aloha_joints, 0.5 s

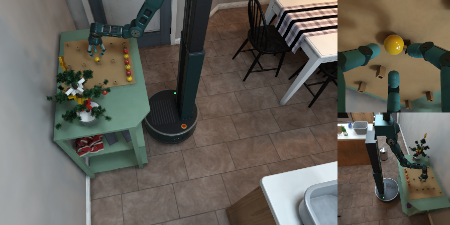R joints 17 22 69 -29 -68 -108, 535 -167 900, 16 11 -98, -19 98 8, 45, tips 0 -31 153, 26 15 152, -27 15 152. Torso joints 830. Base. Camera 288 1121 2048, -12 -52 -85, -98 20 2
[0.296, 0.383, 1.211, -0.508, -1.184, -1.891, 0.30, 0.000, -0.031, 0.153, 0.026, 0.015, 0.152, -0.027, 0.015, 0.152, 0.830, 0.000, 0.000, 0.000]

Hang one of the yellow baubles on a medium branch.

[0.287, 0.425, 0.999, -0.551, -1.044, -1.785, 0.30, 0.000, -0.030, 0.152, 0.027, 0.015, 0.152, -0.027, 0.016, 0.152, 0.830, 0.000, 0.000, 0.000]
